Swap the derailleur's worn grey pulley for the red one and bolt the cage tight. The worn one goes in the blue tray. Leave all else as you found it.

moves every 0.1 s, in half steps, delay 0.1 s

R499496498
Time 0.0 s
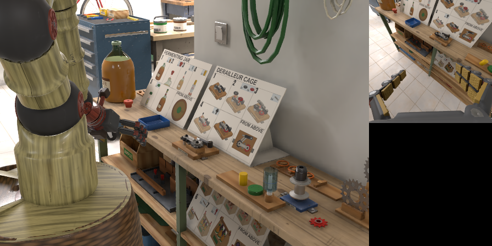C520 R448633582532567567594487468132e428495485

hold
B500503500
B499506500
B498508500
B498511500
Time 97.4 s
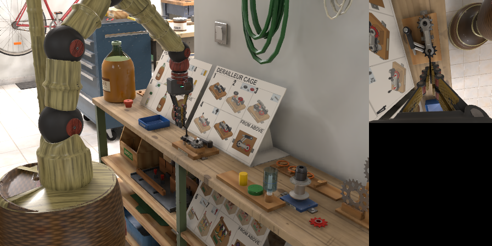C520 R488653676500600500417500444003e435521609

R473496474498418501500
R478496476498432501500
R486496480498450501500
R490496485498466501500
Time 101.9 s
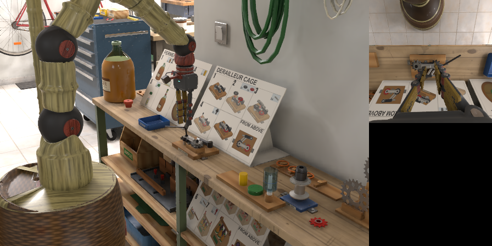C520 R495644659500600500454500589024e433515598

R513498484499564498500
R511498483502562499497
R509496484502562499500
R511498483500562500500
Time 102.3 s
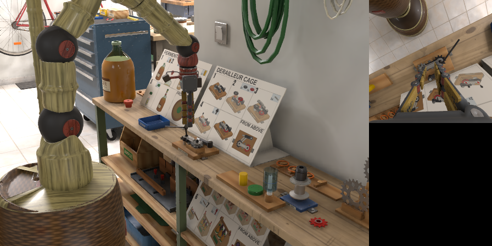C520 R498644656500600500497500600024e434515597

R512500485499562498500
R512500485499562498500
R511500483502562499500
R511500483502562499500
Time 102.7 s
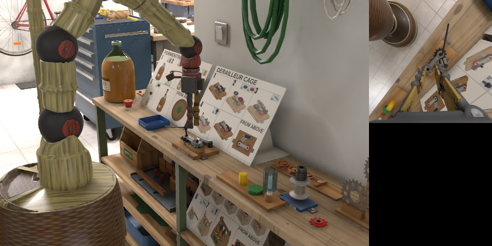C520 R501644653500600499539500592024e435516596

R511502483500562500500
R512502485500564500500
R510504486500564500500
R510506486499562498500
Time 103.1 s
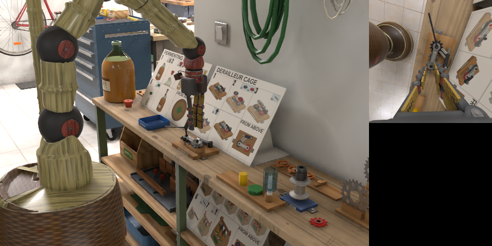C520 R503645650500600500575500566021e437516596

R508510486499562498500
R507512489501562497497
R505512492502560499500
R504514492500556500500
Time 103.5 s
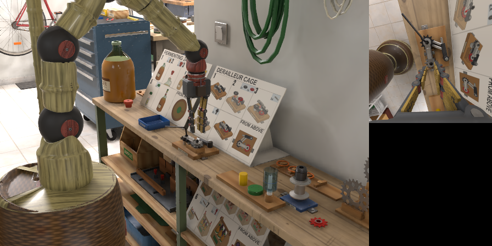C520 R505648648500600500596500529021e438517596

R500516496500540500500
R499518496500524500500
R497510499
hold
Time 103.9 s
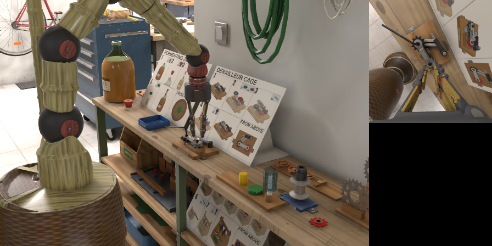C520 R506652648499600499600501504018e440518597

hold
R499496496
hold
hold
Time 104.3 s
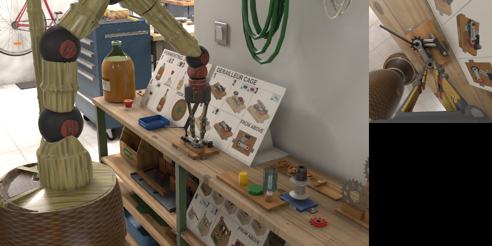C520 R506652648500600499600501504018e440518597

hold
R497506499501502497500e500516500
R496514500
R495518498
R500510500
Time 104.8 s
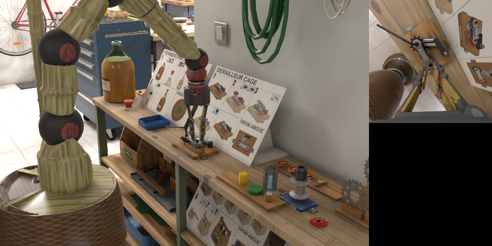C520 R505655648501600500600499503018e440520597

R499512498
R497510499
hold
hold
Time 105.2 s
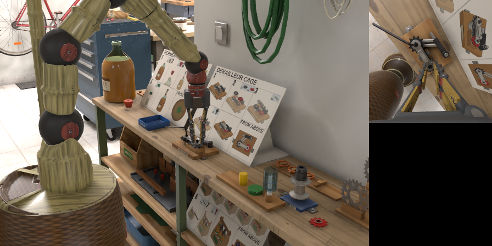C520 R505657648500600500600500503018e441521598

hold
R499496498502502499482
hold
R499498496500500500500
hold
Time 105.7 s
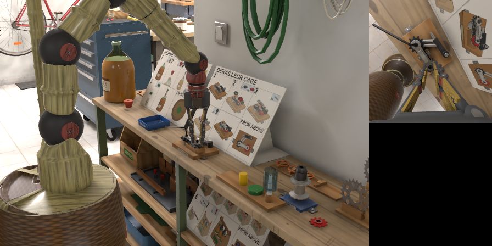C520 R505657648501600500600499502018e441521598

hold
hold
hold
hold
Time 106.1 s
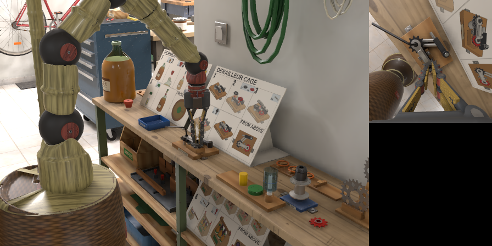C520 R505657648501600500600499503009e441521598

hold
hold
hold
hold
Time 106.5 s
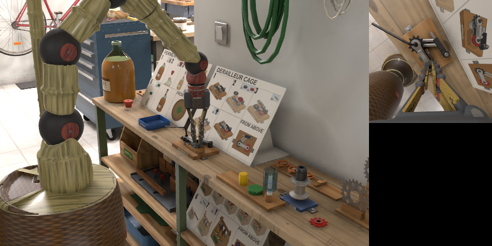C520 R505657648501600500600499503008e441521598

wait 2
R499494498
R499492498500498500500
R499492498500490500500
R499492498500478500500
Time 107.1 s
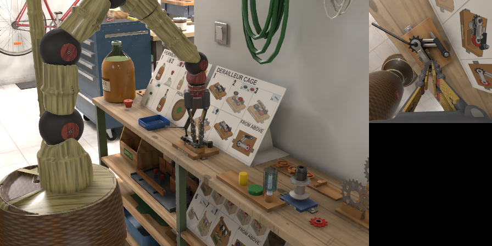C520 R505657648500600500600500503008e441521598

R500492500500464500500
R502492499500454500500
R502496499500450500500
R502498499501448502500
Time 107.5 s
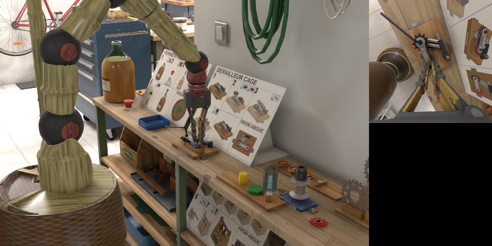C520 R506657648501600500596499529007e441521598

R502498499500448500500
R502496499502450499500
R500496500502458499500
R500496500500468500500
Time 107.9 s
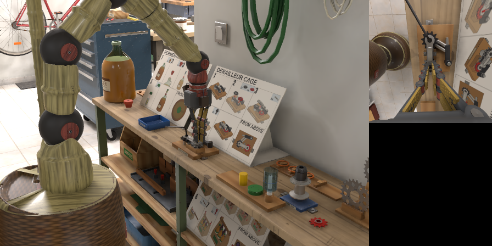C520 R506657648500600500580499561007e441521598

R499496498500484500500
R499496498500494500500
hold
hold
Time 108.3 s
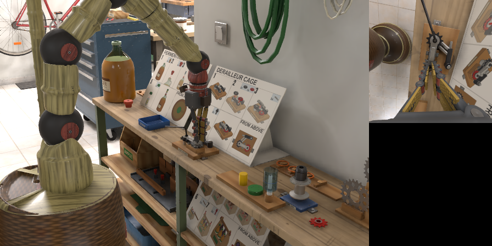C520 R506657648500600500573500569007e441521598

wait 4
R497494499
R497490499
R499486498
R499484496
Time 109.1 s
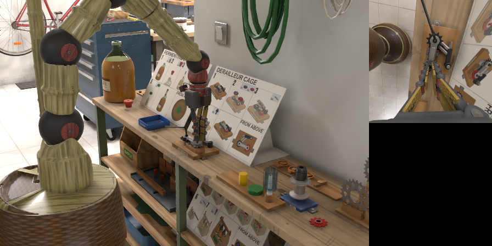C520 R506655648500600500573500569007e441521598

R499480496
R503474490
R510470481
R530476455500498500500
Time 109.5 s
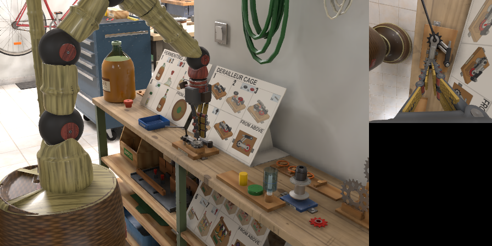C520 R507651647500600500573500569007e439519596

R548486429500496500500
R559502412498496501500
R558520410498494501500
R546548428497490499500
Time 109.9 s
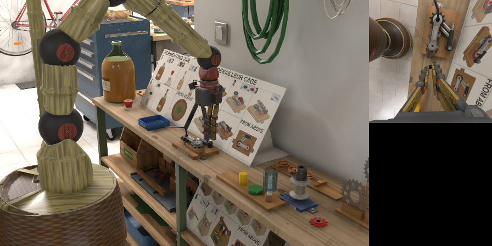C520 R518652632499600501570500571007e444520591

R531568450497486499500
R514568475497488499500
R505552490499492498500
R499526498
